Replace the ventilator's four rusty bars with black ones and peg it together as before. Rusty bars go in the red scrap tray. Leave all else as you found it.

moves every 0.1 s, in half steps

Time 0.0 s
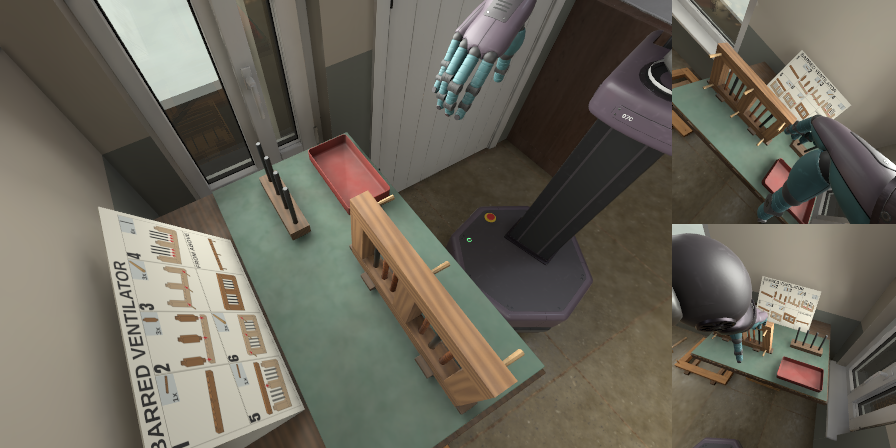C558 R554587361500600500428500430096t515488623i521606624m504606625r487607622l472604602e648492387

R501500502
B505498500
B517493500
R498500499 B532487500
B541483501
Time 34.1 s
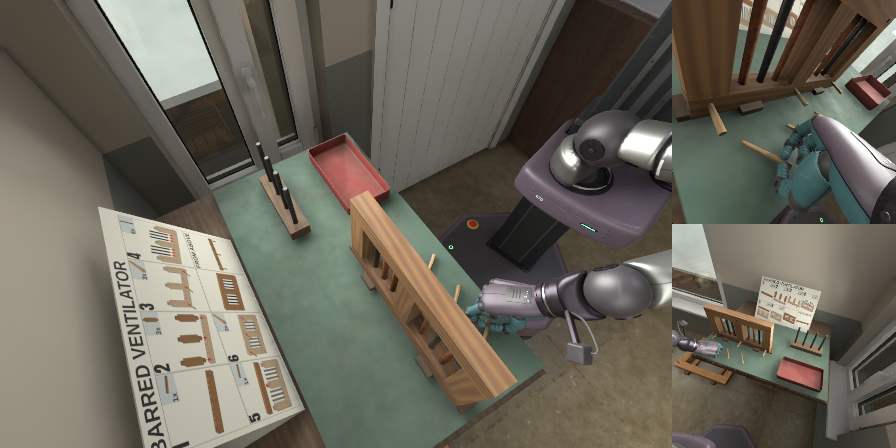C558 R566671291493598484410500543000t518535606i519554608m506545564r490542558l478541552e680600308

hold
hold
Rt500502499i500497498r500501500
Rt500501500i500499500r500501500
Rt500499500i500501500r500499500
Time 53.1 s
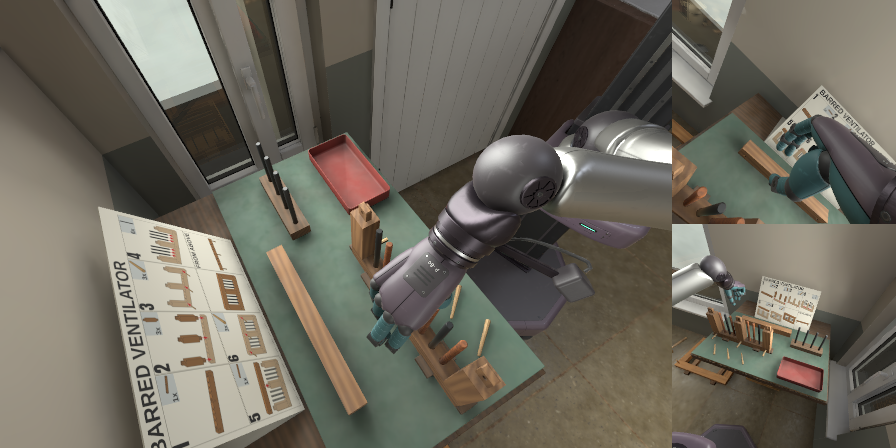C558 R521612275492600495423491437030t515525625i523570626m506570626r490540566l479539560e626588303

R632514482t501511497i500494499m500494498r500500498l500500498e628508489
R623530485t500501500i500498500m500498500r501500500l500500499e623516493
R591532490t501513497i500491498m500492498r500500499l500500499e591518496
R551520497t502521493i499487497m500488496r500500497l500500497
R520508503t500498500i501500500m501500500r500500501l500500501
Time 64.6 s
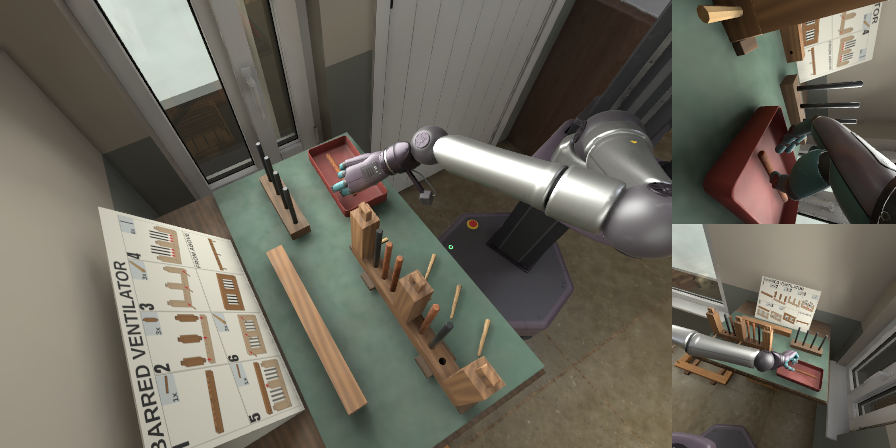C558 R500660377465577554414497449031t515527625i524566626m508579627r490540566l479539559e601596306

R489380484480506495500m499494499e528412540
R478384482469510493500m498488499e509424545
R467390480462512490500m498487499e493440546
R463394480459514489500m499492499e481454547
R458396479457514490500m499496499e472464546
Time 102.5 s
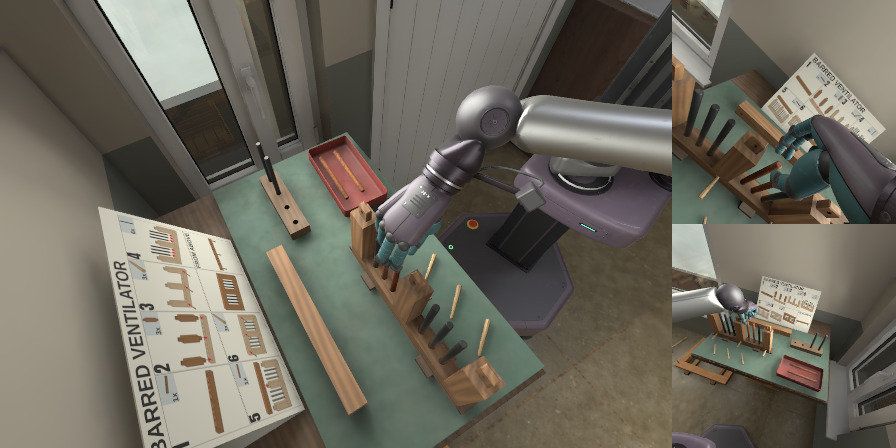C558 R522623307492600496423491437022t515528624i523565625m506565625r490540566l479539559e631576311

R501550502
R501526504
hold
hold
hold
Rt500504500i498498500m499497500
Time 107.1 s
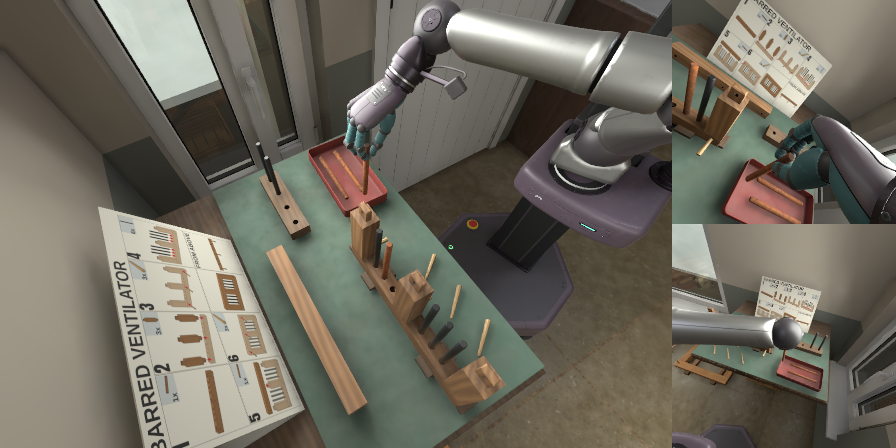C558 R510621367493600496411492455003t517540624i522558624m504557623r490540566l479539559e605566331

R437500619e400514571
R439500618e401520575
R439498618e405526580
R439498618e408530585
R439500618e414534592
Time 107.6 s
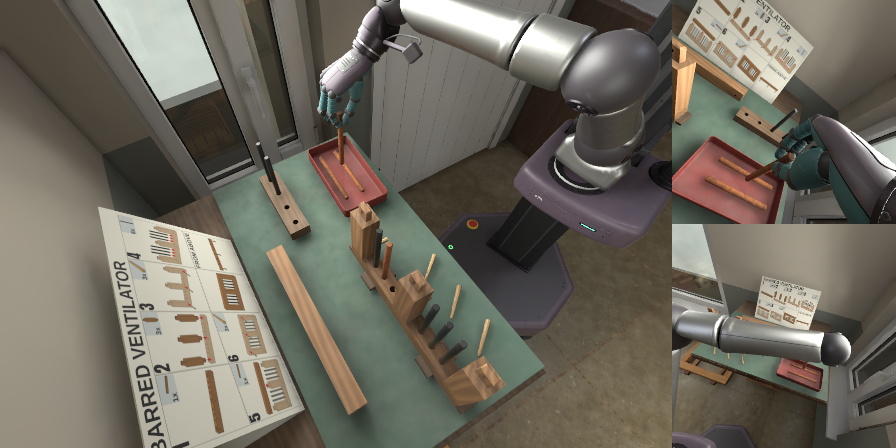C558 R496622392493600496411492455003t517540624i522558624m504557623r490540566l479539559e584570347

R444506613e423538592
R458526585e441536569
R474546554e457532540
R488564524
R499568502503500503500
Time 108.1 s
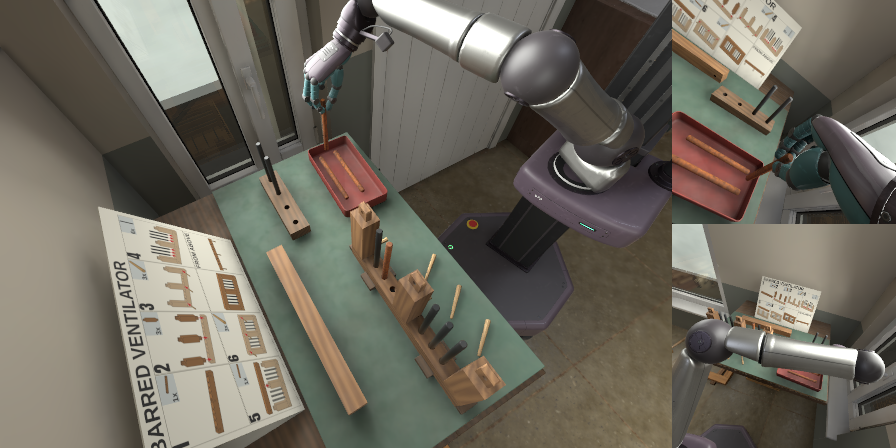C558 R487628408493600496411491455003t517540624i522558624m504557623r490540566l479539560e572577360

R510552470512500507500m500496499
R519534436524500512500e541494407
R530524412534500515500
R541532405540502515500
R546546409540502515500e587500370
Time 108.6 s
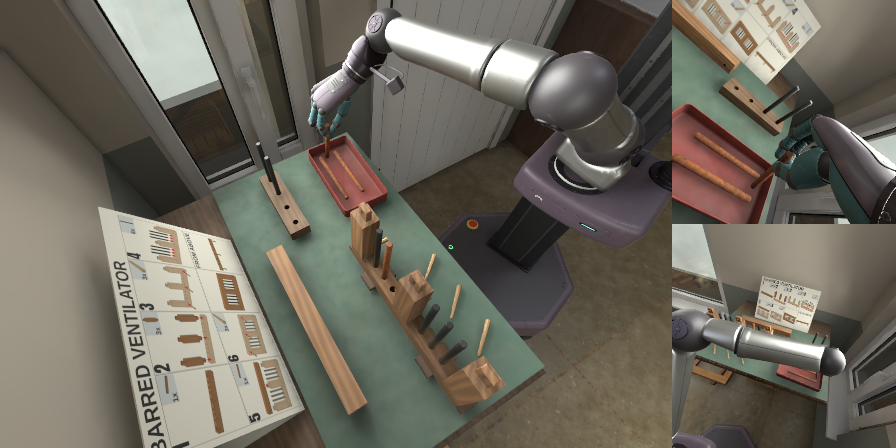C558 R490637396484598512412492453003t517540624i522558624m504558623r490540566l479539560e580576342

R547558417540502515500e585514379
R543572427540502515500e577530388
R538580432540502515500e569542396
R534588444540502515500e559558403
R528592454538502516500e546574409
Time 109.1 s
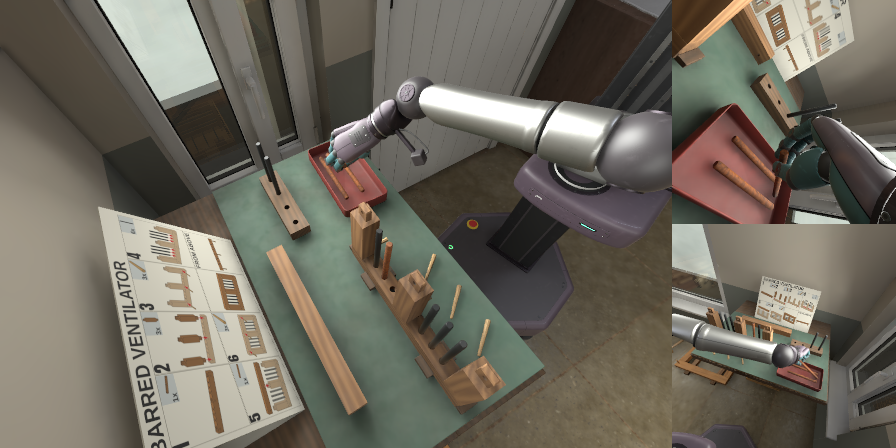C558 R498651381474588539412495453003t517540624i522558624m504558624r490540566l479539559e596582319

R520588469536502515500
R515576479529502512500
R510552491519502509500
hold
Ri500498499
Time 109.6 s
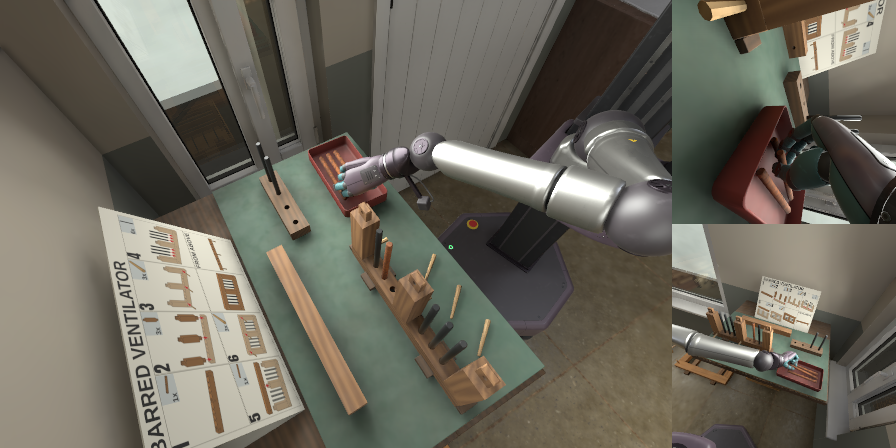C558 R501665377467576556412497453004t517539624i522558624m504558623r490540566l479539559e601597306

Rm500497499
hold
hold
Rt500507497m500498499
R501498502t500502499i500499500m500499500
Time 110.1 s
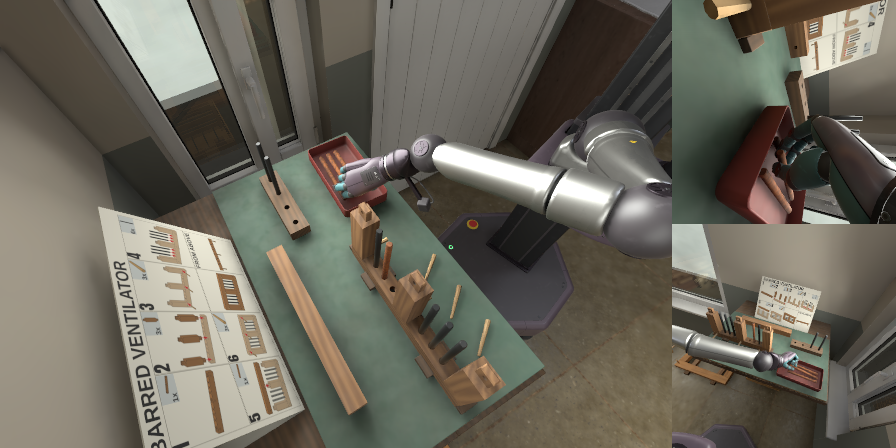C558 R501665377467576556412497453004t517539624i522559624m503559623r490540566l479539559e601598306

Rt500499500i500501500m500501500
Rt500497500i500503500m500503500
Rt500495500i500506500m500505500
R501498502t499489500i501509501m501509502
Rt499490500i501509501m502505502
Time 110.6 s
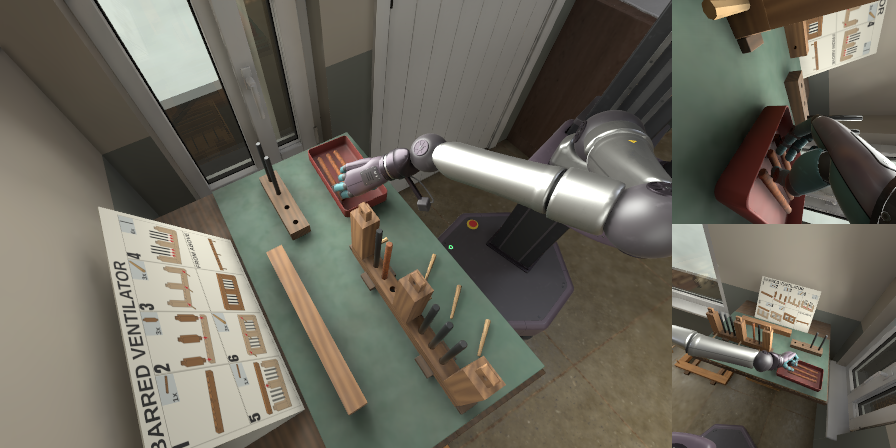C558 R501665377467576556412497453020t516531624i522566625m504566624r490540566l479539559e601597306

Rt499493500i502507501m502501502
R501494502t499496500i501502500
R501462498t499500500i501496500m501499500
R500422494t500501500i500495500
R494398493494502500500t500502500
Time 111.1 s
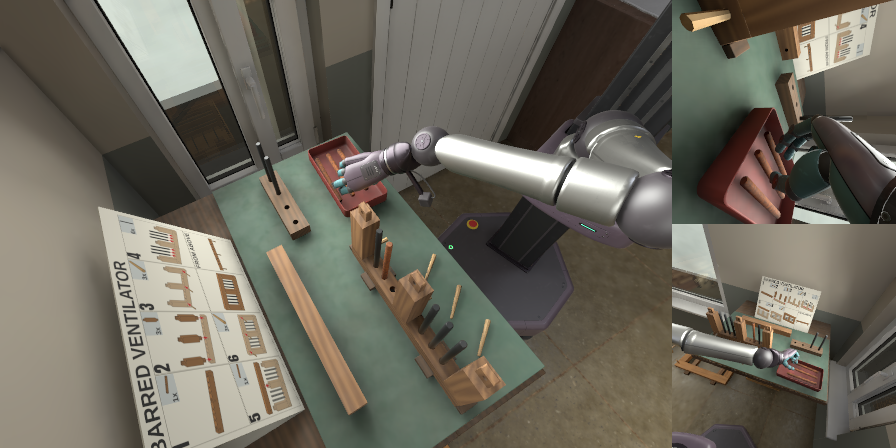C558 R501657376467576556412497453024t515527624i524566625m506565625r490540566l479539559e603593307

R484392496483508499500
R470398505475514499500e501434548
R461402509466518499500e484454544
R454408514462520499500e468472541
R452410514462520499500e460480541
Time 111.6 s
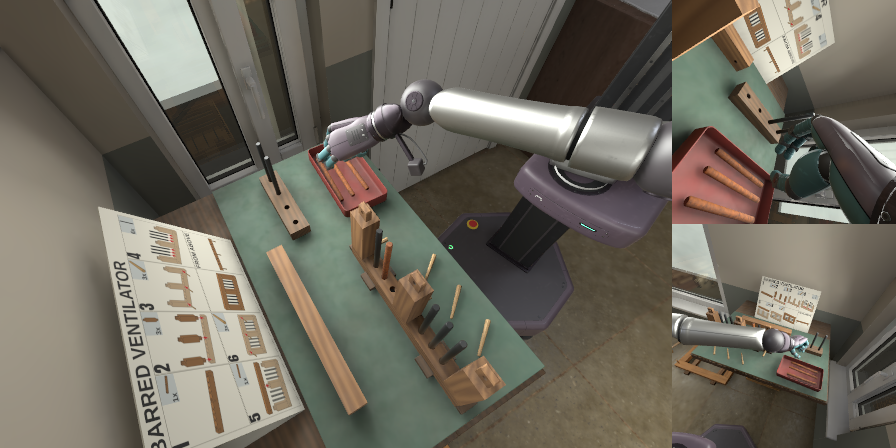C558 R494637377473587542407489464023t515528624i524565625m506565625r490540566l479539560e603580316

R448416515460520499500e454486543
R445420512460520497500
R431430508461518495500
R419444501462514492500
R400466494466508489500
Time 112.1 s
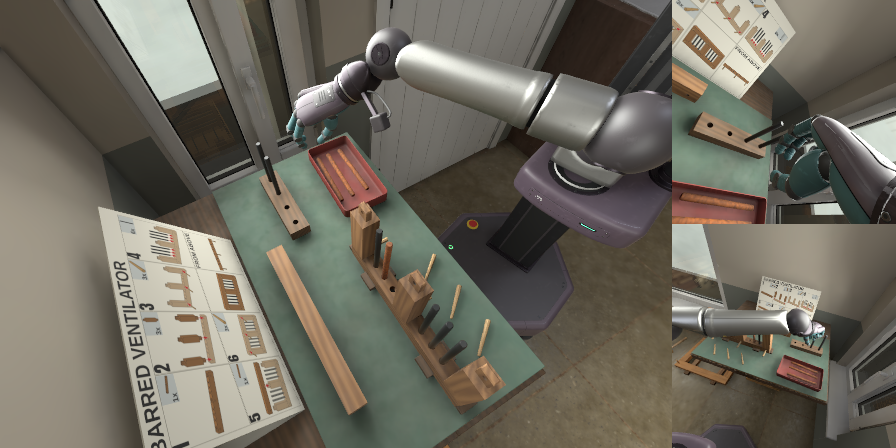C558 R480623377481596519403485480023t515528624i524565625m506565625r490540566l479539559e591578327

R387486485467504487500e393540577
R378498482469502486500e385554590
R382506481471500486500e388562602
R414506486478500490500
R456504492486500494500
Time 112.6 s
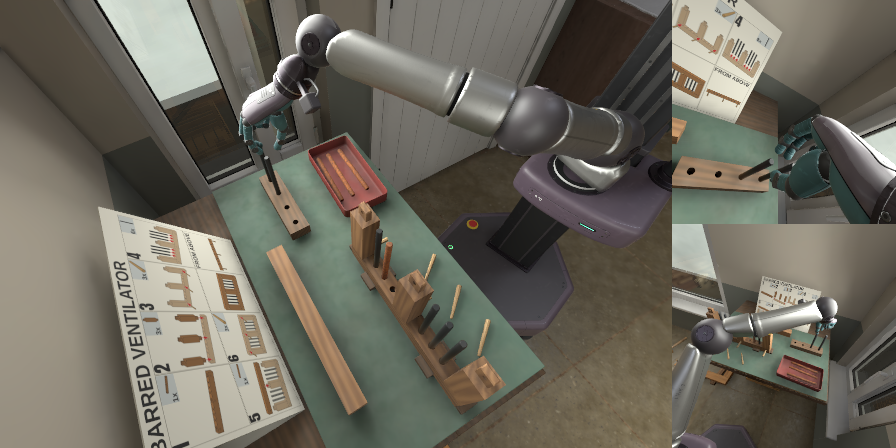C558 R457623373491600501402491484023t515528624i524565625m506565625r490540566l479539560e570588345

R486500496
hold
hold
hold
R502524499
R502548499
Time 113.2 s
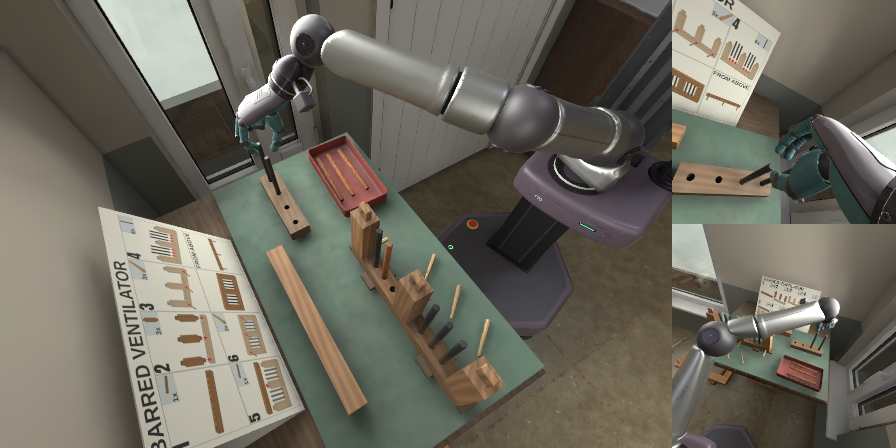C558 R456624373491600498402491484023t515528624i524565625m506565625r490540566l479539559e568589347

R503568497
R503570497
R503550497
hold
hold
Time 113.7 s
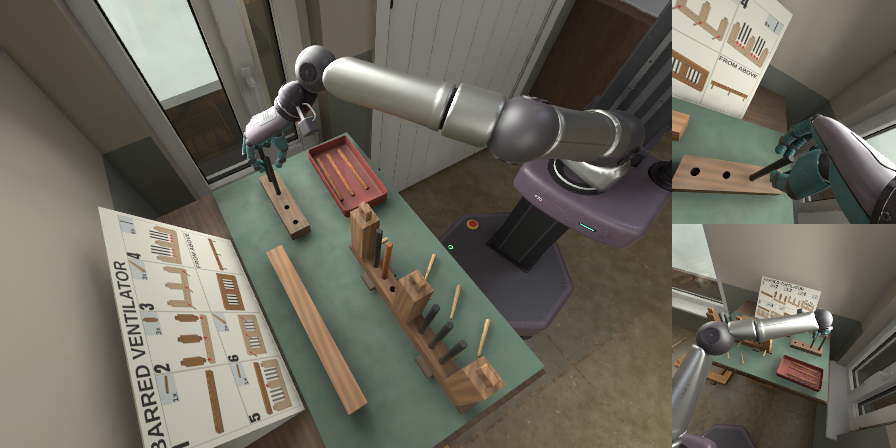C558 R456636372491600498402491484023t515528624i524565625m506565625r490540566l479539559e568592344

hold
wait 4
R504498499
hold
hold
hold
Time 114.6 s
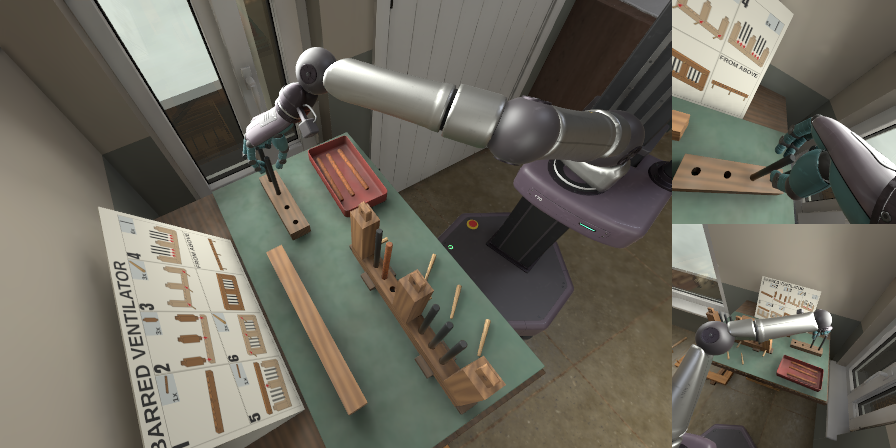C558 R457636372491600498402491484023t515528624i524565625m506565625r490540566l479539559e568592344

Rt500505500i498498500m499497500
Rt500506500i498495499m499495498
Rt500506500m499495498
Rt501507499i499495498m499495498
Rt501507499i500495498m499495498
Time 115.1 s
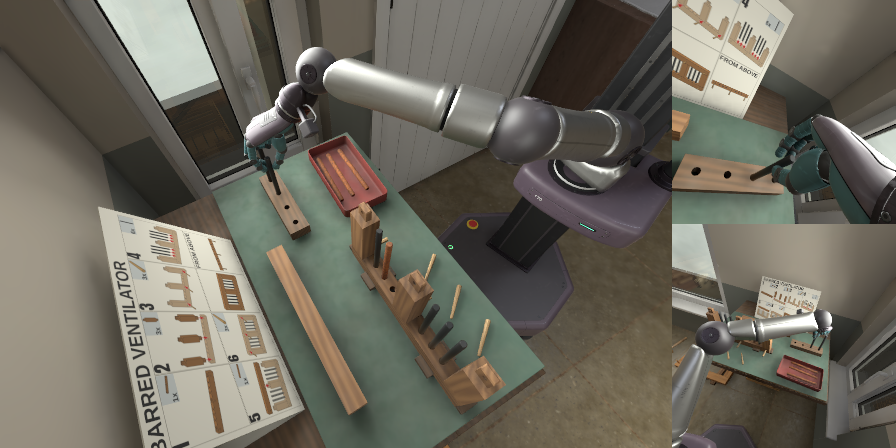C558 R457636372491600498402491484009t516536624i522560624m504559623r490540566l479539559e568592344

Rt501508499
Rt501507499i500497500m500495498
Rt500509498m500495498
Rt500510497i499498500
Rt499510497i499496499
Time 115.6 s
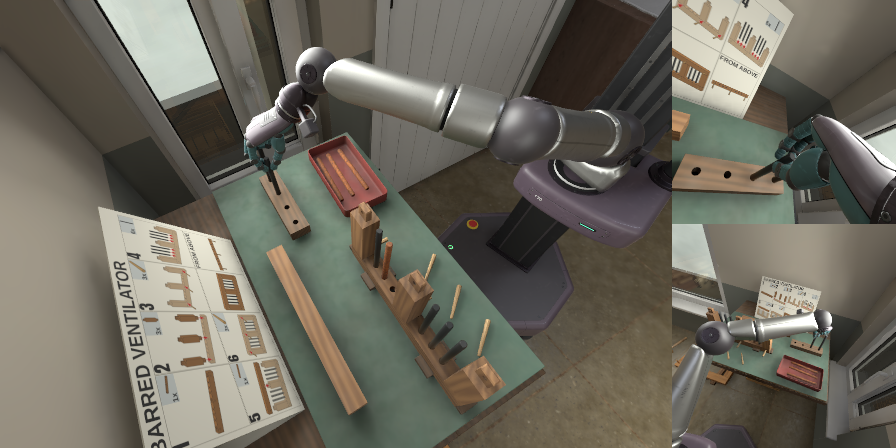C558 R457636372491600498402491484003t517540624i521558624m503558623r490540566l479539559e568592344

Ri499495498
hold
hold
R502494501
R502488501
R502472501e501498502
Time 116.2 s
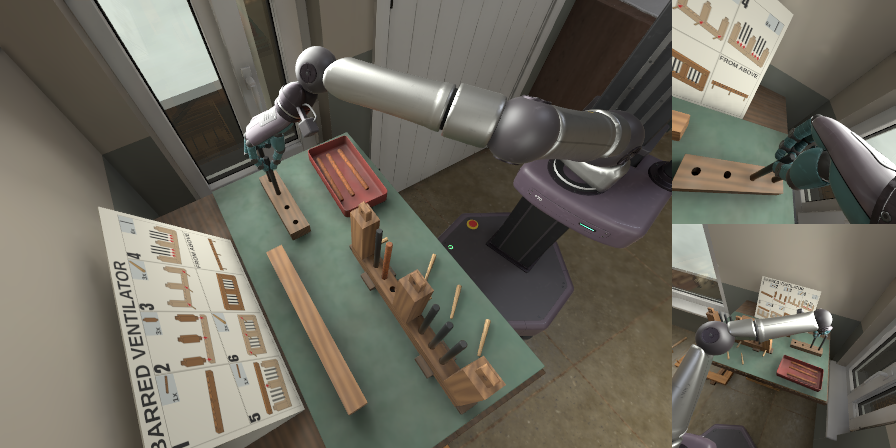C558 R457635372492600498402491484002t516540624i521557624m503558623r490540566l479539559e568591344

R502454501e502494506
R502442501e501490510
R504440501e501488512
R502456501
R502474499
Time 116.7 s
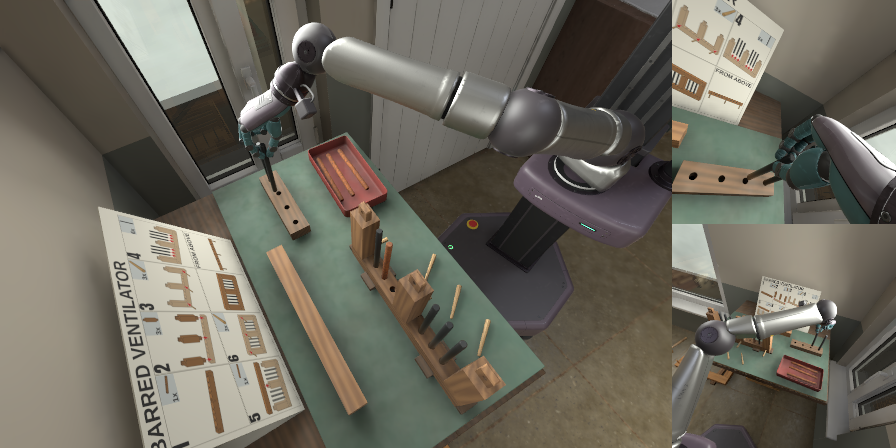C558 R457626372491600498402491484002t516540624i521557624m503558623r490540566l479539559e568590346

hold
hold
R504496501
hold
hold
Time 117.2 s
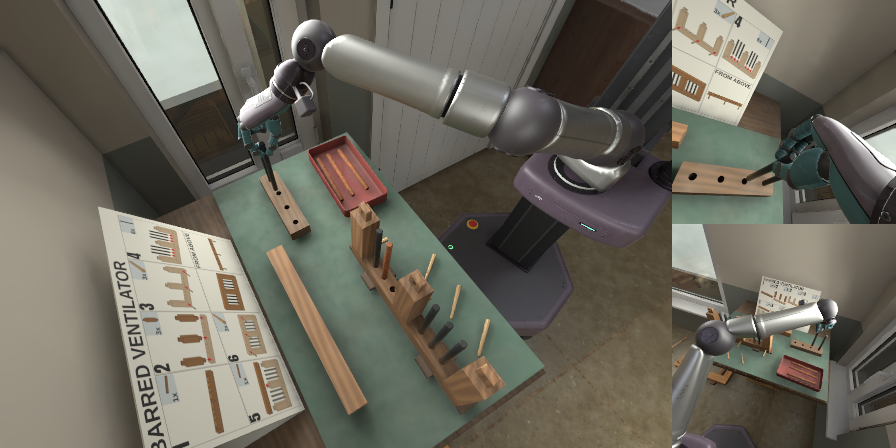C558 R457625372491600498402491484002t516540624i521557624m503558623r490540566l479539559e568589346

R522478477501498502500
R542460450500496500500
R560458422500488500500
R568474405502482499500e563468438
R571490396501478498500e566474435
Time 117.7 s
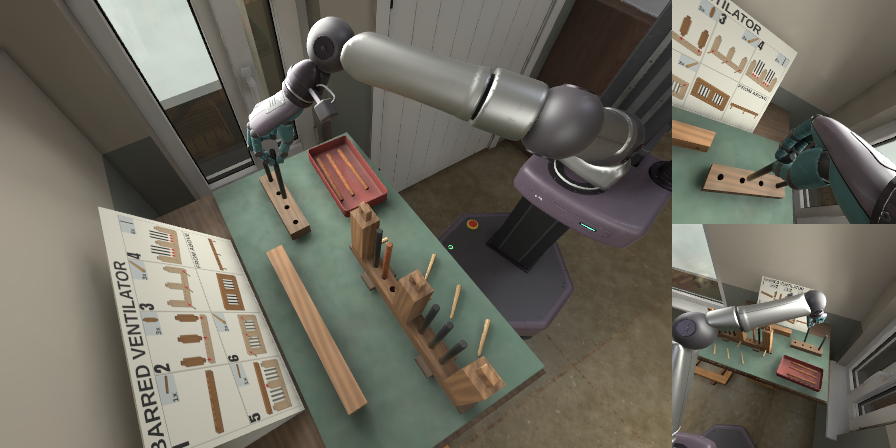C558 R466620359491600498403491477002t516540624i521557624m503558623r490540566l479539559e576584338

R572496391501478498500e567476438
R572496391499478498500e569476444
R573496393499476498500e569476451
R573496393499476498500e569478457
R572498391501476498500e567482459
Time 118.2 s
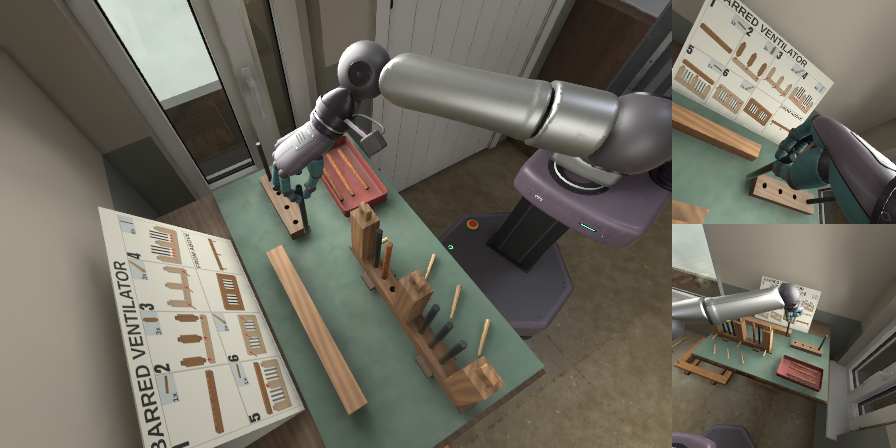C558 R481619336493600497408492461002t516540624i521557624m503558623r490540566l479539559e591578327

R572498391501476498500e566484464
R572498391501476498500e565486466
R572498391499476498500e564488471
R573496393499476498500e561490474
R576498396499476498500
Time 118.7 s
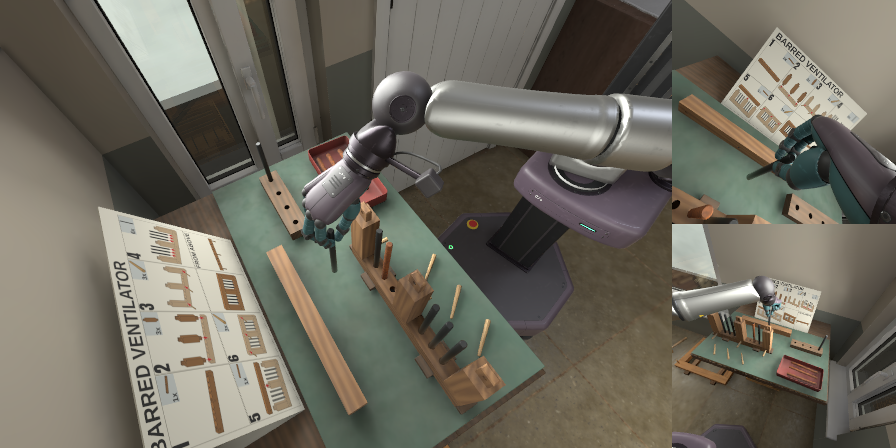C558 R496619313494600496416493446002t516540624i521557624m503558623r490540566l479539559e605575319

R578498404501476498500
R586498431501480498500
R591498463499486498500e577476494
R592500500e582472501
R586502525e578472510
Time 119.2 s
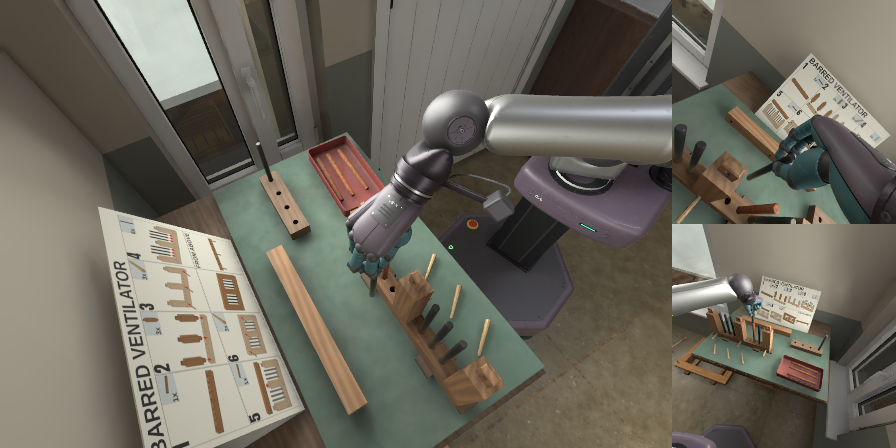C558 R514619302496600496423494437002t516540624i521557624m503558623r490540566l479539559e621571317

R572512533e567476514
R557522531
R535520521
hold
hold
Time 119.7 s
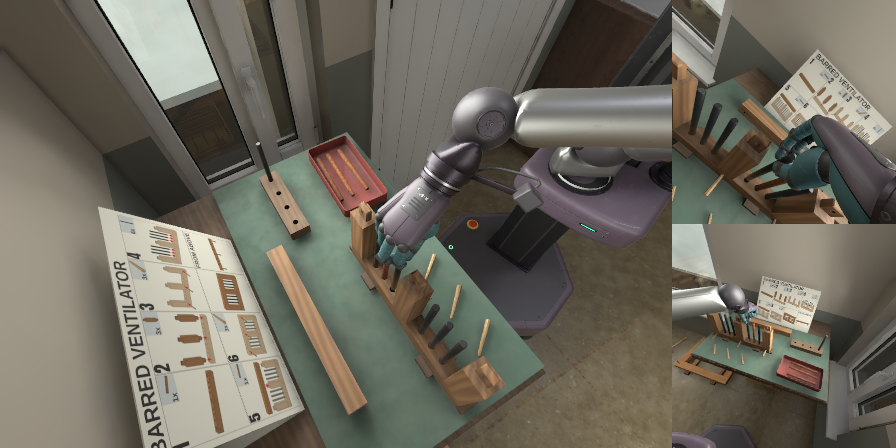C558 R523623307496600496423494437002t516540624i521557624m503558623r490540566l479539559e631567320

hold
R501498504
hold
R501502504
R500508506
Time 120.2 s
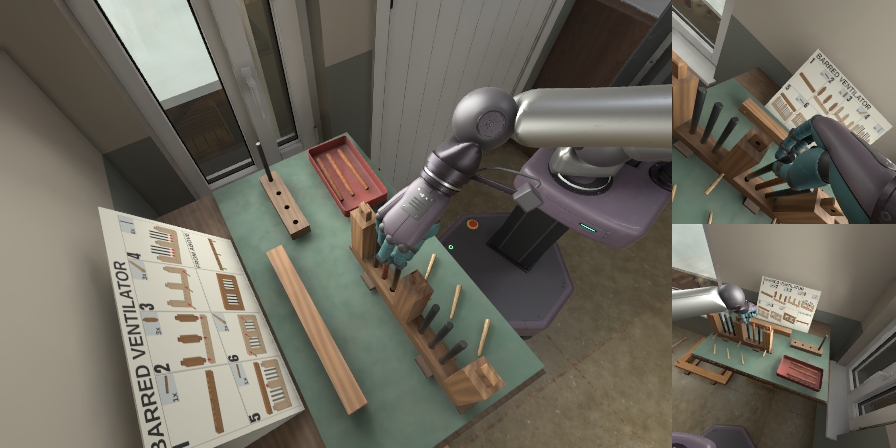C558 R523623307496600496423495437002t516540624i521557624m503558623r490540566l479539559e631567320

R500514506
R500516506
R499516504
R501514502
R501510502
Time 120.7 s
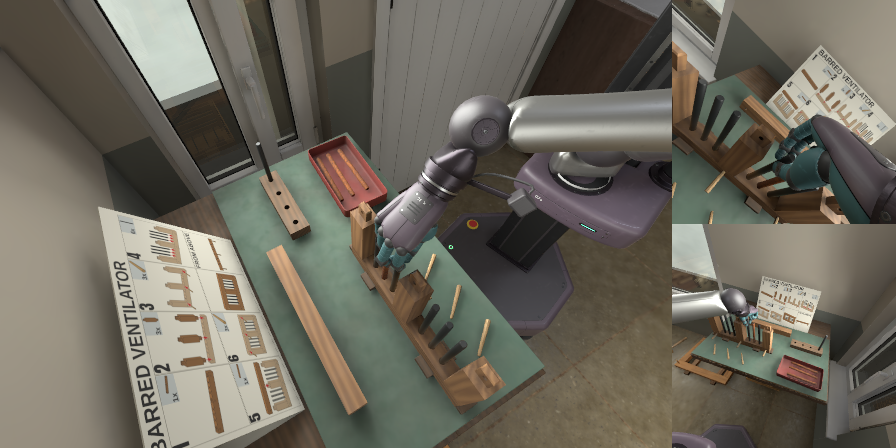C558 R523627307496600496423495437002t516540624i521557624m503558623r490540566l479539559e631567320

hold
hold
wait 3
R499498504
R499500504
hold
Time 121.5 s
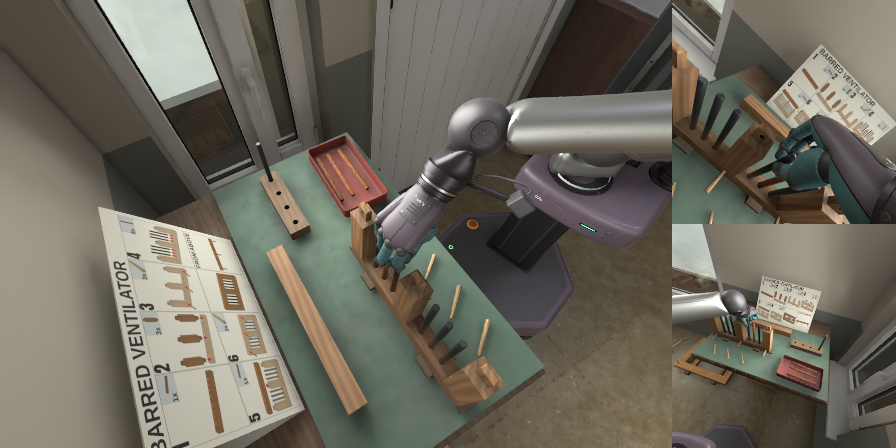C558 R523627308496600496423495437002t516540624i521557624m503558623r490540566l479539559e631567320

hold
hold
R501502502
R498506501
R498510499
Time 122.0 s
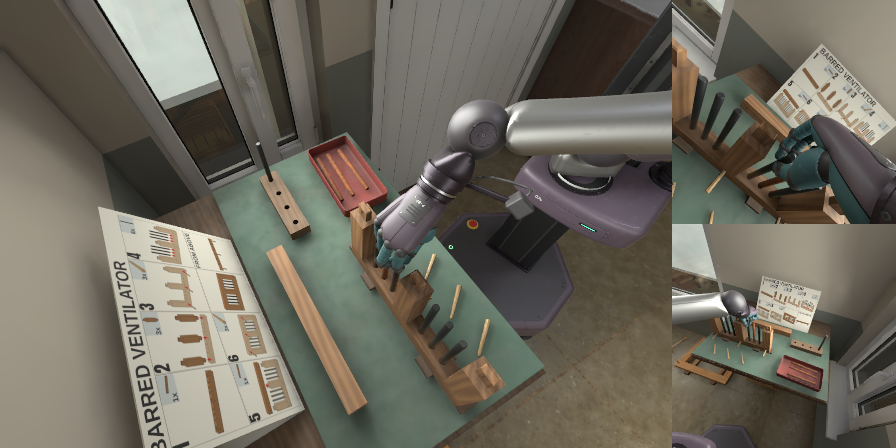C558 R523628307496600496423495437002t516540624i521557624m503558623r490540566l479539559e631567319

R498510499
R500508500
hold
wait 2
Rt499507498i500497499m500496499
R501496502t500502499i500499499m500499499
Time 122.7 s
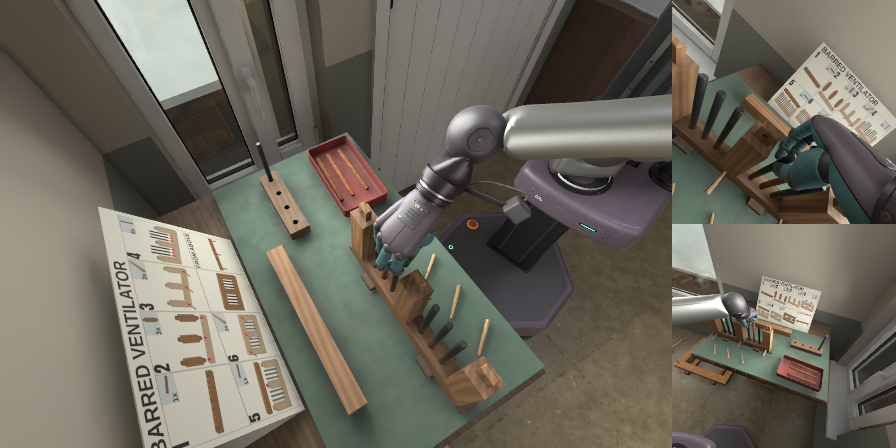C558 R522630307496600496423495437002t516540624i521557624m503558623r490540566l479539559e630568319

Rt500499500i500501500m500501500
Rt500497500i500503500m500503500
Rt500495500i500505500m500505500
Rt499488499i501510501m500509501
Rt499491500i501507502m502507502
